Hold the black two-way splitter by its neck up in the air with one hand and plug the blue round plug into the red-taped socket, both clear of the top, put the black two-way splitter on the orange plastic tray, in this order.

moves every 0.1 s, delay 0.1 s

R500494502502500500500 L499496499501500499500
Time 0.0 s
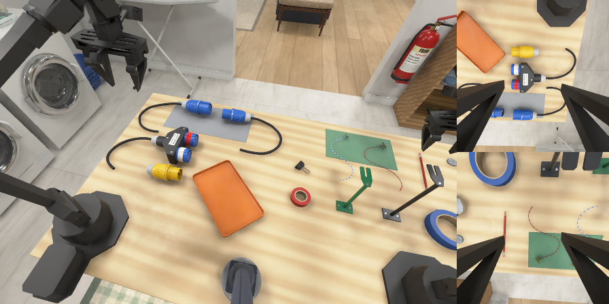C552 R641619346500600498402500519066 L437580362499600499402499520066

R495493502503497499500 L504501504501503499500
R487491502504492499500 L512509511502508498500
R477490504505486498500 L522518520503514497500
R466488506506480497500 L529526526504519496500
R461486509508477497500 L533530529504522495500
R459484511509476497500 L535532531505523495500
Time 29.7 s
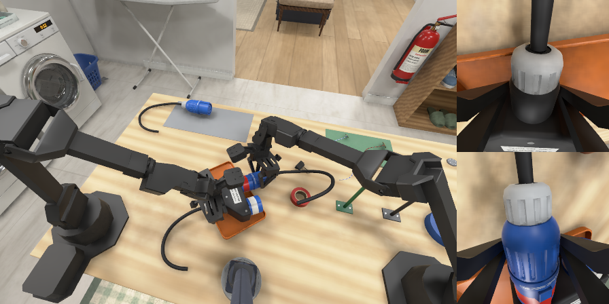C552 R523657342489592463528467410049 L494660324536592516463498593048

R493480498502499504490 L503496503500500499460
R494480498502499504490 L503496502500500498490
R494480499502499504490 L503496502500500498490
L503496502500500498490
hold
hold
R493480499
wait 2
R494464505504499504500 L507475504500500496500
R495448510504500505500 L510456505500501493500
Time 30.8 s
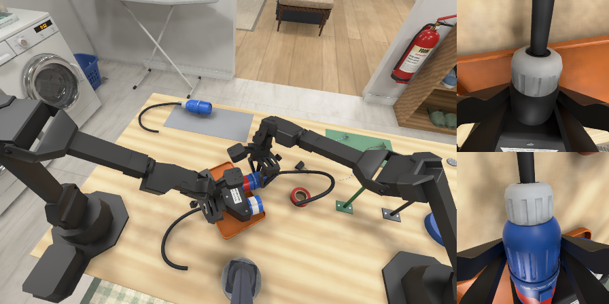C552 R523657342490592463528467410049 L494660324536592516463499593038

R497432514 L511438510
R499425514504503506500 L511430513501503492500
R503430510504508506500 L510433516501509493500
R506439503503515505500 L509439517500515493500
R507447499502519505500 L509448518500519493500
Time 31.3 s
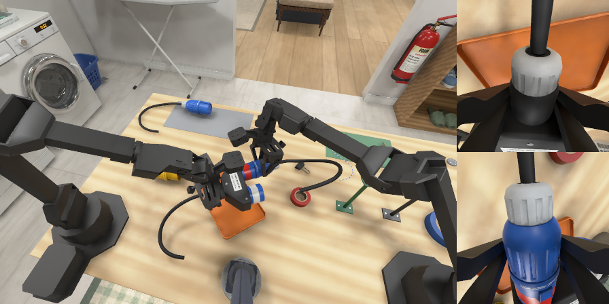C552 R524642344488592463524467409048 L493645328537592514468499595038

R507456496502520506500 L510457516500520493500
R505464495502518506500 L510466512500517493500
R503469496503514506500 L509473509500513494500
L509477505500508494500
R499474500 L509479502
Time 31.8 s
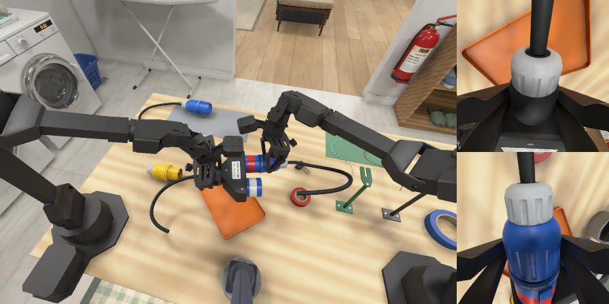C552 R527635342479591465501465406048 L493638334539592504492500600038

R499475501504502505500
hold
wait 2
R484473492504497507500 L517474498501501492500
R466469479504494510500 L527465495502503488500
R437461454505489516500 L545448488504506480500
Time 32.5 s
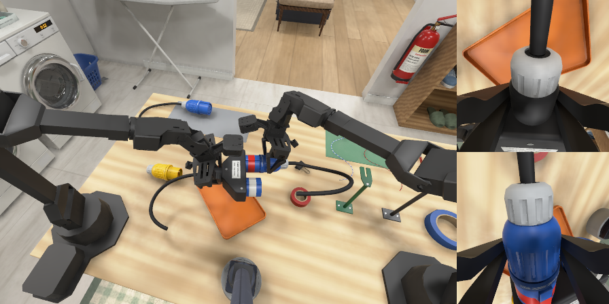C552 R527634342478591466500465406049 L493637334539592502494500600038

R425460444504487519500 L556438483505508475500
R423463440 L556439480506509474500
R425467437 L553443478505509476500
R499488500502500502500 L503492501501500498500
hold
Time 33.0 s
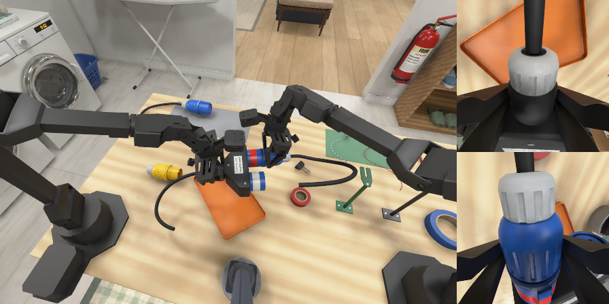C552 R526631345476592469499468405048 L496635336542591503493499600038

hold
R499489498
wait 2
R512490508501502500500 L496497501499499500500
R523492515501504498500 L489503502498498503500
R526493517501504497500 L487504502
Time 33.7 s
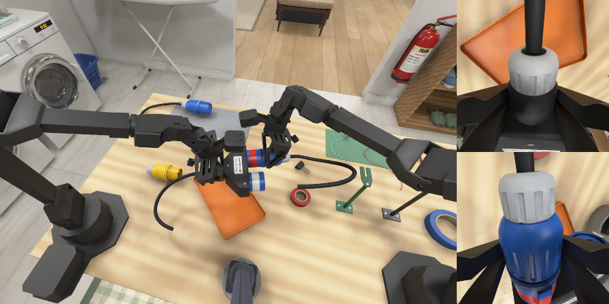C552 R526631344476592469499467405048 L495635335541591503494499600038

L487504503499498504500
hold
R527491520
hold
hold
R508493513502498500500 L492498500500495501500
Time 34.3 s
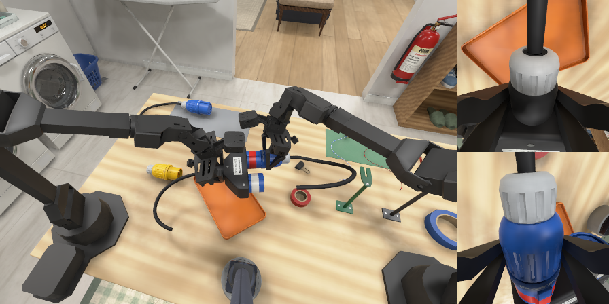C552 R526632344476592468499467406048 L495636335541591502493500600038

R490496507502492502500 L495496496501492499500
R482499509503486503500 L493497494501487499500
R478500511504482504500 L492497494502484499500
R475501512504481505500 L491499495502483498500
R473504511504480506500 L490503495502482499500
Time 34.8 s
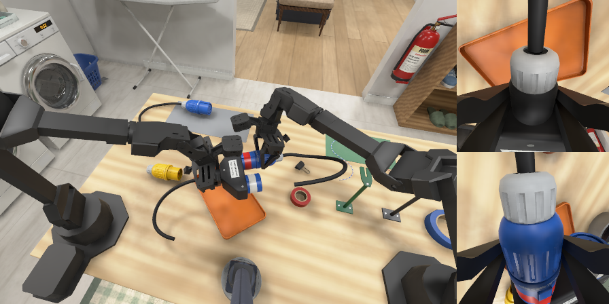C552 R522635347480592465514467406048 L492639333536593508478500598038

R472512510506482508500 L490513495502482500500
R474519508507485509500 L492524494502484501500
R480525506506489507500 L495532496502488500500
R486526504504493504500 L499536499
R491520503503496502500 L501532501
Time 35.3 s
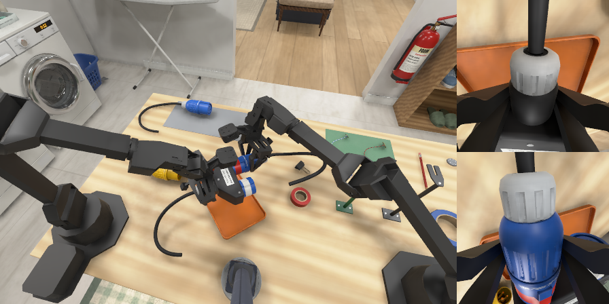C552 R514647350482592465535472411048 L487650331530594518458496591038

R494515501502498501500 L502526501
R495511500501498500500 L500522501500499499500
R496509499500498500500 L498519500500500500500
R497503499 L498513500500500501500
R498496499
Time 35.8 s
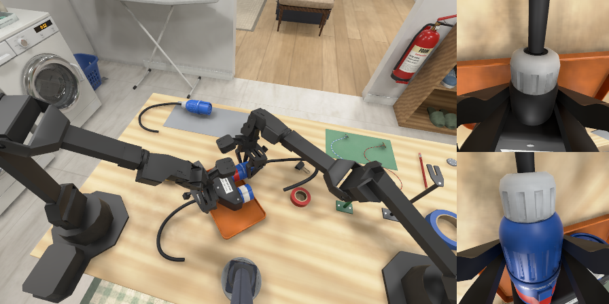C552 R513657351485592464537471412048 L487660331530594518456497590038

hold
hold
hold
hold
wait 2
R498495499501499501518 L499503501500501500528
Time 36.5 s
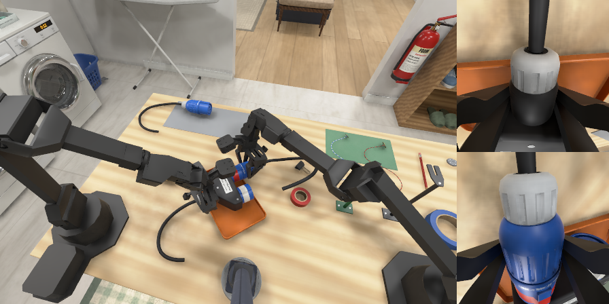C552 R513657351485592464537471412048 L487661331530594518456497590038

hold
L500500501
hold
hold
hold
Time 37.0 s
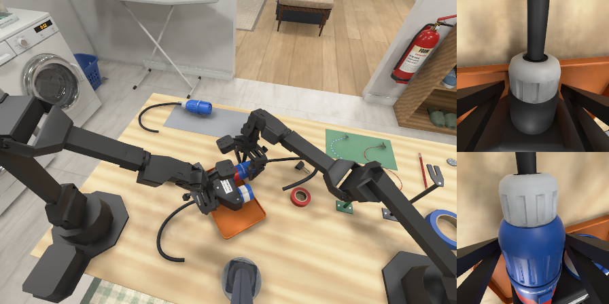C552 R513658351485592464537471412066 L486662331529594518456497590066

R498489501 L501492501
R500477505503501504500 L500476499501500498500
R503461511506503506500 L498458499501500497500
R507443517508504509500 L493440502
R512425523510504511500 L486434506501500496500
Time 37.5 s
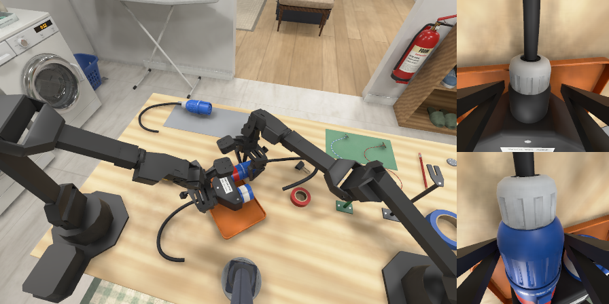C552 R513657351484592464536472411066 L484657331528594518456496590066

R517419524510504510500 L475437513500499497500
R519421521509504509500 L468445520
R517429515508503508500 L469455520
R513438510507503508500 L475467516
L484479509
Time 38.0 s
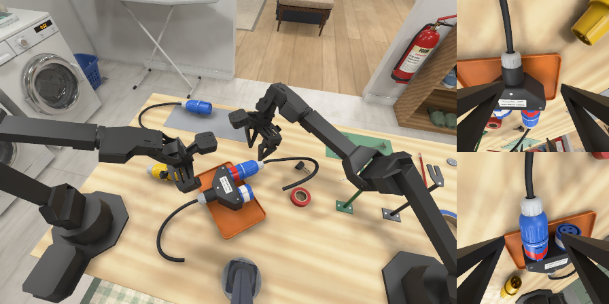C552 R520637358476593472534481408066 L473638335529594518456496590066

R504465503
L497492502500500499500
hold
hold
L501494502
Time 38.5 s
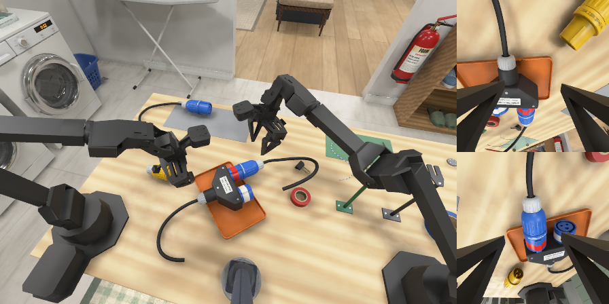C552 R521632359473593474534483407066 L470635337528594517456497590066

hold
hold
hold
hold
hold
